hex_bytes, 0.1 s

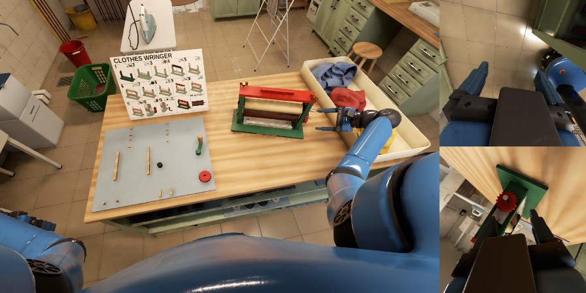R 447 628 534, -64 59 49, -4 62 -79, 66. L -711 774 102, 0 100 0, 99 0 17, 94. Base. Head -10 58. Camera 1572, 0 85 53, 100 0 0

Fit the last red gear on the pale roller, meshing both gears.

7198638247E281072C4B9800800800800800800000800800800800800
